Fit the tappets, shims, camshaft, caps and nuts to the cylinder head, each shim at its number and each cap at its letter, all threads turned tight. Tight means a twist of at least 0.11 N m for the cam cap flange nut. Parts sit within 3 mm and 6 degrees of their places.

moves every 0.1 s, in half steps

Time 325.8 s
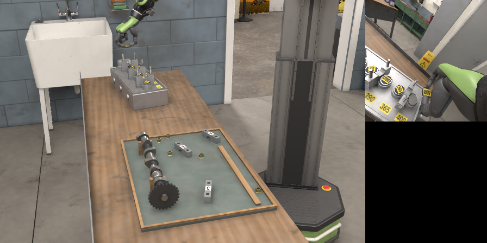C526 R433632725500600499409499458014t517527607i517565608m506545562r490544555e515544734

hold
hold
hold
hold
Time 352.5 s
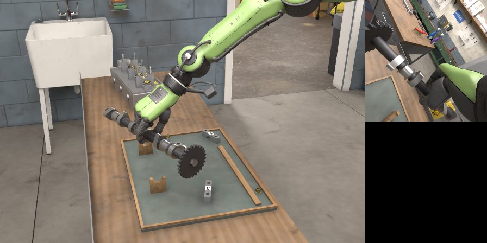C526 R474624486476595520424495435010t516530624i516566624m506545563r490543556e563538498

B426495570
B425495570
B425495571
B424495571
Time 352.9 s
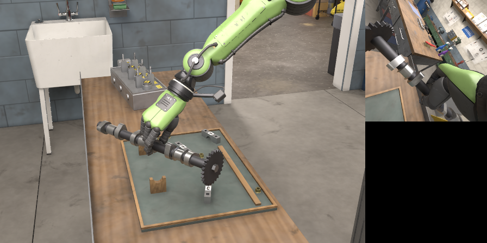C526 R479624474473595515438495422010t516530624i516566624m506545563r490543556e564538504

B425495570
B427495570
B429495567
B431495565
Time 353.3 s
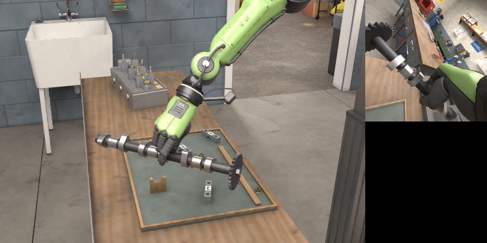C526 R487624461470595509458495409010t516530624i516566624m506545563r490543556e563538509

B433495562
B437496559
B440496555
B444496552
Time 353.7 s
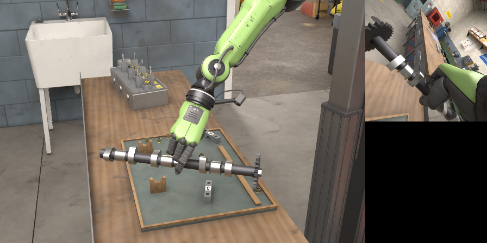C526 R495624453469595503475495403010t516530624i516566624m506545563r490543556e561538514

B449497548
R501490498 B453497542
B458497538
B464498532
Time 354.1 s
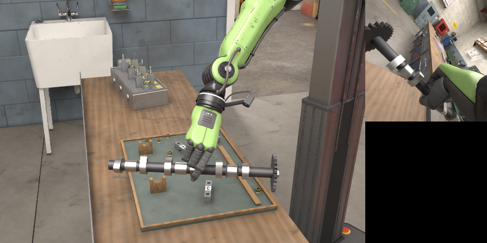C526 R503625447469595499489495401010t516530624i516566624m506545563r490543556e560539516

B469498525
B475499519
R504488501 B481499514
R500488503 B487499508
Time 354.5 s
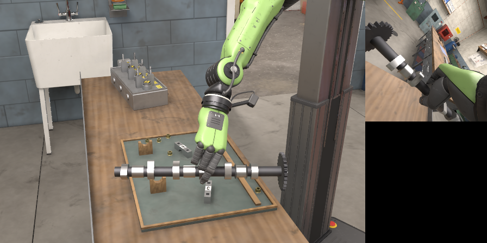C526 R506625445469595497496495400010t516530624i516566624m506545563r490543556e559539518

B493499505
B498499500
B501499494
B501499487
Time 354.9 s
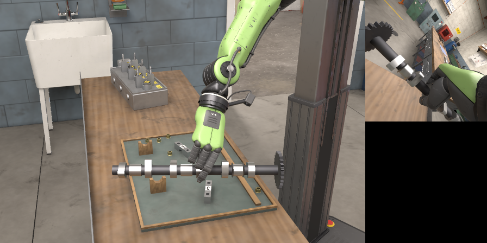C526 R504625447469595497496495400010t516530624i516566624m506545563r490543556e557539520

B500499480
R499488504 B500499471
R496488507 B500499462
B500499455
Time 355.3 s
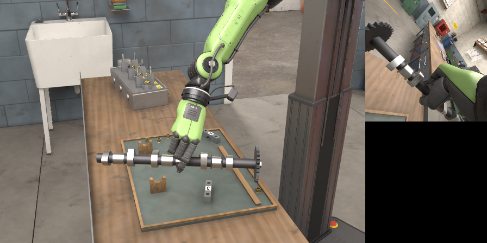C526 R492625459469595499488495401010t516530624i516566624m506545563r490543556e550539528

B499499449
R503488503499502502500 B499499442
B500499436
R502486504t501532485 B500499431
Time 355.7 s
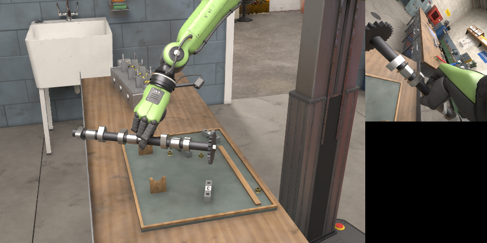C526 R472625482469595504473495404010t516530624i516566624m506545563r490543556e538539545

B499499428
B499499423
R503488503 B499499419
B499499417
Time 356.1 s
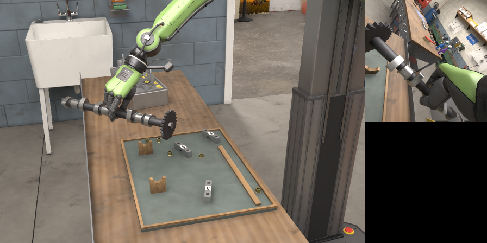C526 R449625523470595511452495412010t516530624i516566624m506545563r490543556e528539570

B499499416
B499499415
B499499414
B499499414
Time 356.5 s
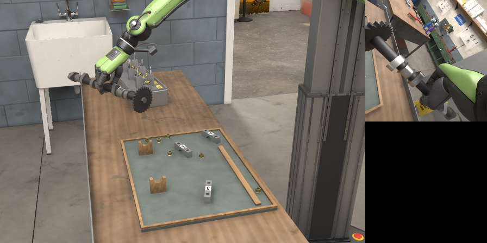C526 R433625581475595518430495429010t516530624i516566624m506545563r490543556e522539601

B499499415
B499499418
B499499421
B499498425
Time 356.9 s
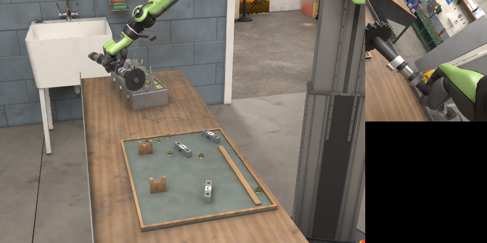C526 R433625634480595524415495448010t516530624i516566624m506545563r490543556e525539631

B499498429
B499498434
B499498439
R511484494 B499498445
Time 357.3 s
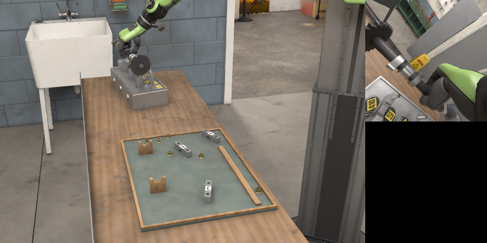C526 R443625675485595527406495466010t516530624i516566624m506545563r490543556e532539654

R509484492 B499498451
B499498458
B499498465
R504486493 B500498473
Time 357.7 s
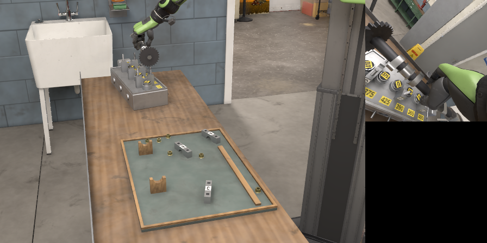C526 R455624700488595529403495478010t516530624i516566624m506545563r490543556e539539669

B500498480
B500498489
R498488493
hold
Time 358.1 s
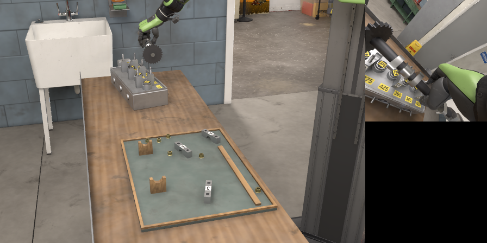C526 R458625708490595529402495482010t516530624i516565624m506545563r490543556e542538673

hold
hold
hold
hold
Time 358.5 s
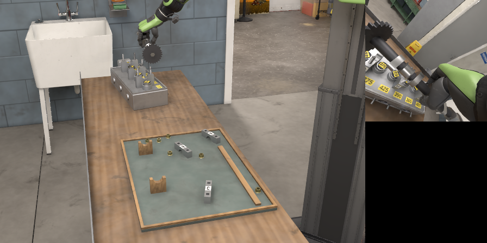C526 R458624707490595530402495482010t516530624i516565624m506545563r490543556e542538673

hold
R490484462500492500500 B500500500
R478480428500482497500
R469478407500476497500t501533485i504474491
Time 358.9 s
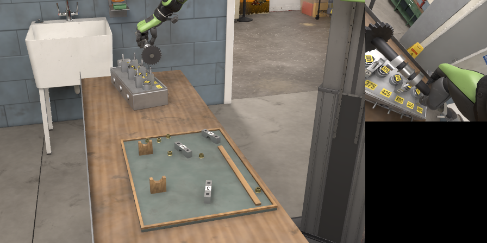C526 R456624700489595529403496476010t516530624i516565624m506545563r490543556e540536671

R474480414500478497500
R480480428498482499500
R489482448500488500500
R497486473500494500500
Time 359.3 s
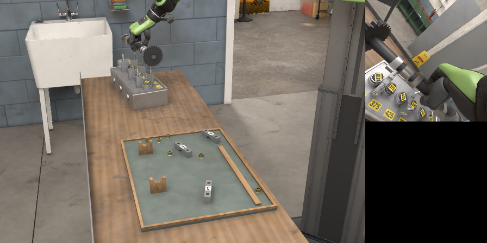C526 R451622686487595527407497464010t515530624i516566625m506545563r490543556e536532668

hold
hold
hold
hold
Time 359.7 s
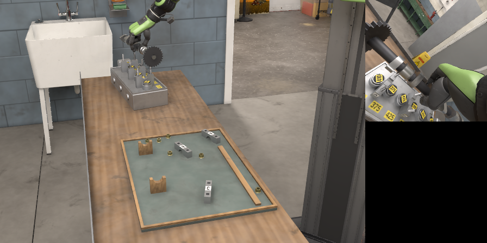C526 R451622685487595527407498463010t515530624i516566625m506545563r490543556e536532668

Rt503533485i503474490
hold
R500486497
hold
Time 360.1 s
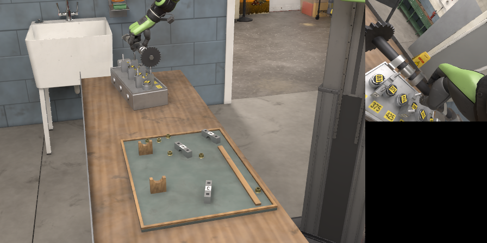C526 R451622685487595527407497463010t516530624i515566624m506545563r490543556e536532668

hold
hold
R503490497e495506493
R503498497e495514493
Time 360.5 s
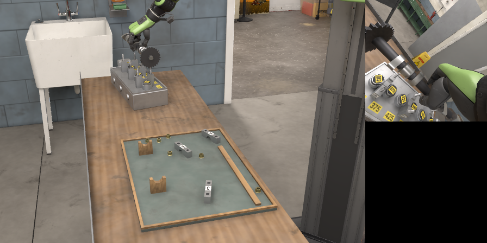C526 R451622684487595527407498463010t516530624i515565624m506545563r490543556e536532668

R503512497e497524497
R501530498e500536500
R501538498e500544500
R500536497e497544497
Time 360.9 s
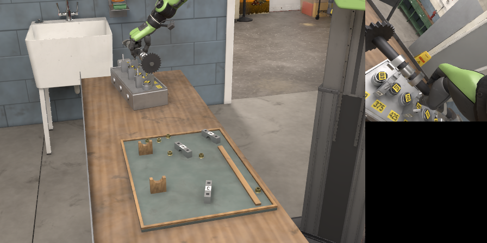C526 R451629685487595527407497463010t516530624i515565624m506545563r490543556e536539668

R498534496e497542497
R500532497e498542499
R501534498e498544499
R501528498e497540497
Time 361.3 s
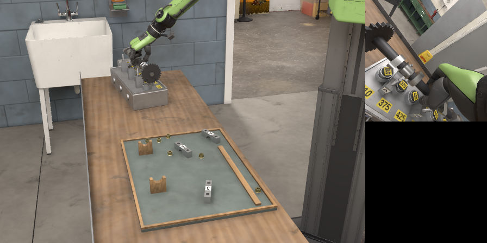C526 R451639684487595527407497463010t516530624i515565624m506545563r490543556e536549668

R501518498e494532492
R500502497e494516492
Re498510499
hold
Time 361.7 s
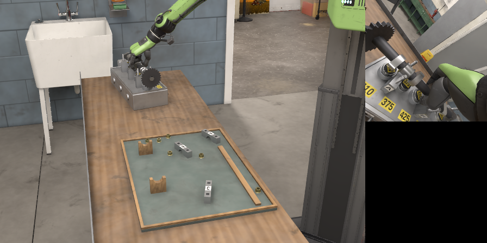C526 R450643684487595527407498463010t516530624i515565624m506545563r490543556e536553667

hold
hold
R500488500503498503500
R497488500505496504500
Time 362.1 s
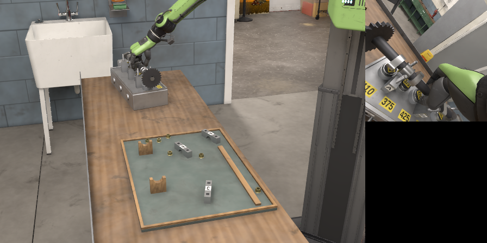C526 R451643685486595527407497462010t516530624i515565624m506545563r490543556e536553668

R498484499
R500482497500500500500t500533484e492502493
R500482497500500497500e489500491
R501484498500500497500
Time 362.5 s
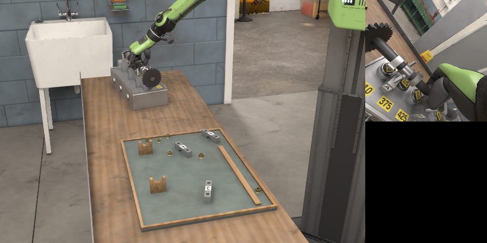C526 R450642685486595528408498461010t516530624i515566624m506545563r490543556e535553667

hold
R503486497
hold
hold
